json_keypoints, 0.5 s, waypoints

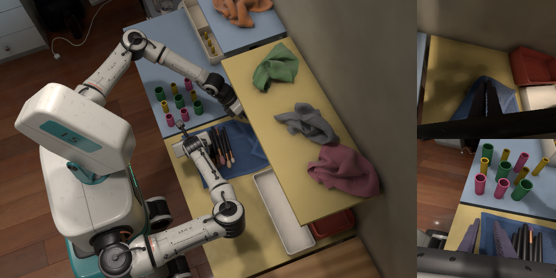R 351 208 26, 1 58 -82, 100 3 3, 34. L 618 143 43, 48 -50 -72, 1 -82 57, 4. Base. Camera 267 -600 1515, 9 46 -88, 93 -35 -9
{"right": {"points": [350.1, 139.1, 124.2, 324.3, 207.2, 25.1, 377.9, 209.1, 27.0]}, "left": {"points": [560.4, 202.1, 130.0, 618.6, 132.7, 50.3, 618.3, 152.7, 36.4]}, "base": [0.0, 0.0, 0.000]}

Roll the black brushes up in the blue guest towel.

{"right": {"points": [349.8, 139.4, 115.9, 324.2, 207.5, 16.8, 377.8, 209.3, 18.7]}, "left": {"points": [560.3, 202.2, 129.6, 618.5, 134.3, 48.9, 618.3, 150.7, 37.4]}, "base": [-0.1, -0.1, 0.000]}
